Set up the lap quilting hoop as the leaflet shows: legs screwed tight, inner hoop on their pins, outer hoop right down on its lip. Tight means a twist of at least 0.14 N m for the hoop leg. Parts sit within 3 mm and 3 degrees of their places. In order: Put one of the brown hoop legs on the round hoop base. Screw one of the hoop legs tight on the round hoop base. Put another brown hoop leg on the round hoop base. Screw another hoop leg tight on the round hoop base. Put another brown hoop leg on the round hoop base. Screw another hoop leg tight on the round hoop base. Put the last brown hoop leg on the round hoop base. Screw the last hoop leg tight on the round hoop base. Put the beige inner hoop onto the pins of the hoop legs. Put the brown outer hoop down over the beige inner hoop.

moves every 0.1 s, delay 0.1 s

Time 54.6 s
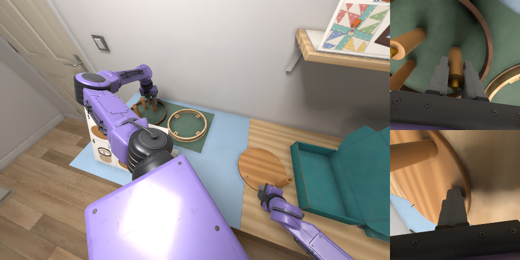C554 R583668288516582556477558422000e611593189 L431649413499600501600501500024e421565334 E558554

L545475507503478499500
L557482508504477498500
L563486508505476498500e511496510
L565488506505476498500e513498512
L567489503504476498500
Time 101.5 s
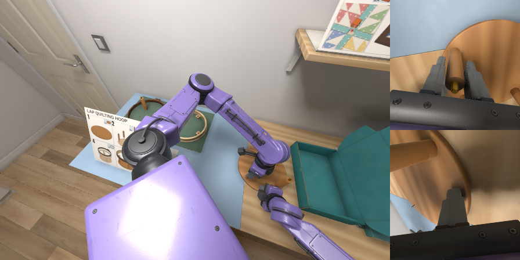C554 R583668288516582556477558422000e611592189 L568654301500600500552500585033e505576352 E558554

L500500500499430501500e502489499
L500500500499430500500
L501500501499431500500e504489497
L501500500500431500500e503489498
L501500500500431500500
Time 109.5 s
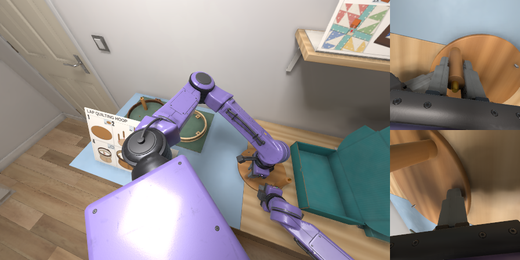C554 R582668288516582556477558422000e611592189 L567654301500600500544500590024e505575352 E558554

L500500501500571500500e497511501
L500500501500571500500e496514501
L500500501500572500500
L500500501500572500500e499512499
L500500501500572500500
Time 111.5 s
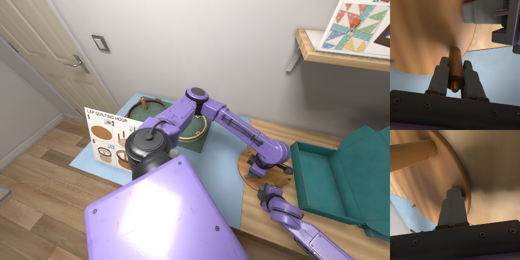C554 R582668289516582556477558422000e611592189 L567655301500600500442500418024e501590352 E558554

L500500501500492500510
L500500501500482500509
L501500500500464500500e501495501
L501500499500448500500
L501500499500437500500e502493501
L501500500500432500500
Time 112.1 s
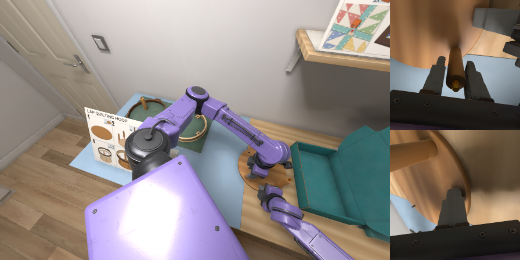C554 R583668288516582556477558422000e611592189 L568655301500600500472500404033e502588352 E558554

L500501500500431500500e503492500
L501500500500431500500
L500500500500431500500e503490500
L501500501500431500500
L500500500500431500500e501491501
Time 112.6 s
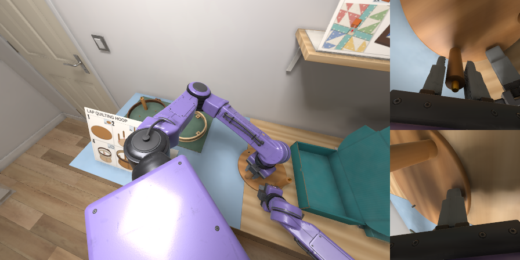C554 R583668288516582556477558422000e611592189 L568654301500600500564500424033e503584352 E558554

L501500500500431500500
L500500500500430500500e502492500
L501500501500430500500
L501500500499430500500e503491499
L501500501500431500500
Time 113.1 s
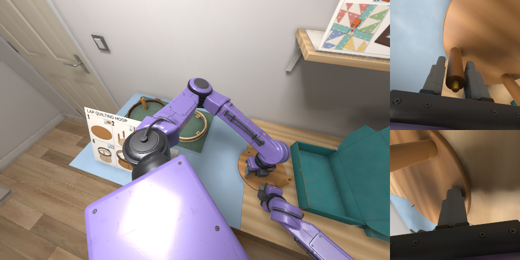C554 R582668288516582556477558422000e611592189 L568654301500600500597500522033e504579352 E558554

L500500500500431500500e503490499
L500500500500431500500
L500500500499431500500e503490499
L501501500499430500500
L501501501499430500500e502490499
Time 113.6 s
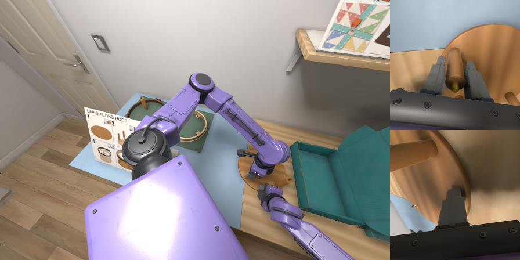C554 R583668288516582556477558422000e611592189 L567654301500600500544500590033e505575352 E558554

L501500500500430501500
L501500501500431501500e502490499
L501500500500431500500
L501500500500431500500e504489497
L500500500500432500500
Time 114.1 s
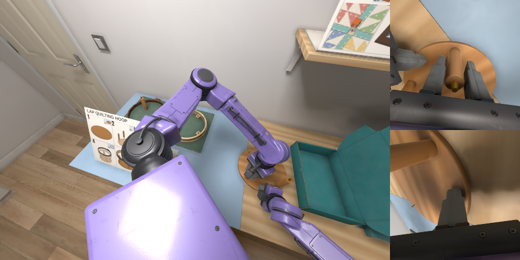C554 R582668288516582556477558422000e611592189 L568654301500600500448500585033e507570351 E558554

L500500500500441500500e501490499
L500500501500455500467
L500500500500482500500
L501500500500510500500
L501500500500537500500e498508502
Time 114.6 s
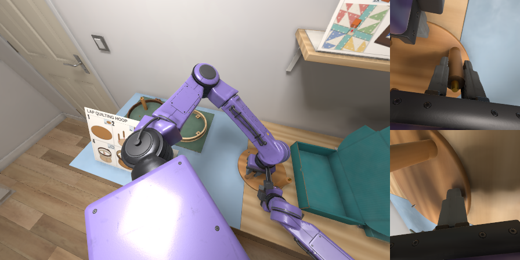C554 R582668288516582556477558422000e611592189 L568654301500600500404500528024e508566350 E558554

L501500500500556500500
L500500500500566500500e495515504
L500500500500570500500
L500500500500571500500e494515504
L500500500500571500500
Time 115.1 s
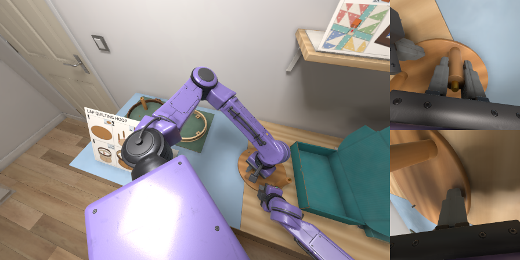C554 R582668288516582556477558422000e611592189 L567654301500600500446500584024e507570351 E558554

L500500500500571500500e497514503
L500500501500571500500
L500500501500572500500e495515502
L500500501500572500500
L500500501500572500500e498513500
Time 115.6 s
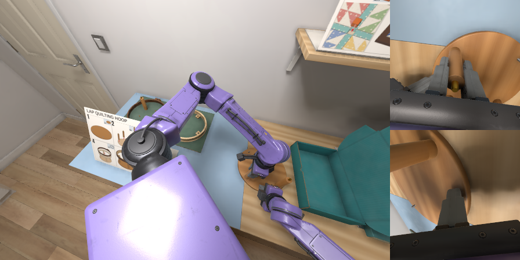C554 R582668288516582556477558422000e611592189 L567654301500600500544500590024e505575352 E558554

L500500501500571500500
L500500501500571500500e498511500
L500500501500571500500e497513500
L501500501500572500500
L501500501500572500500e497512500
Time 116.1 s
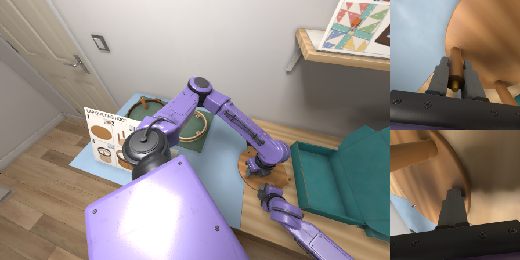C554 R582668288516582556477558422000e611592189 L567654301500600500600500499024e503581352 E558554

L501500501500571500500
L501500501500571500500e497511500
L501500501500571500500
L501500501500572500500e496512500
L501500501500572500500
